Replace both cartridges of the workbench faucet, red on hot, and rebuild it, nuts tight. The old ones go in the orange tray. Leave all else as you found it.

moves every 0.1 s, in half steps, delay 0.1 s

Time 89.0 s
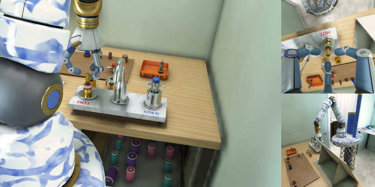C531 R469599437500600500439500579044t500469633i525514633m474515633e471482375

R498500549
R498524570
R496538582
R494544588
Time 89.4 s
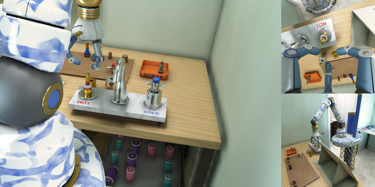C531 R468601451500600499439500579046t500469633i527516633m473516633e473489387

R496544584
R495544572
R496546555
R498544535
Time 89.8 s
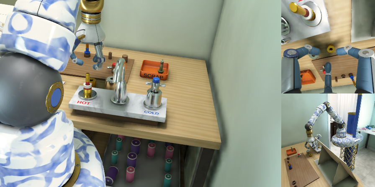C531 R467611467500600499439501579046t500469633i527516633m473516633e474501401

R499540516
R500528506
R499518502
R500508500
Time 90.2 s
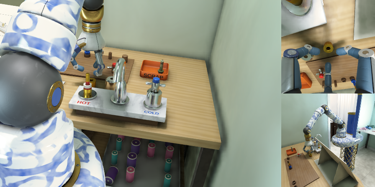C531 R467617469500600500439500579046t500469633i527516633m473516633e474505405

hold
hold
hold
R500512500
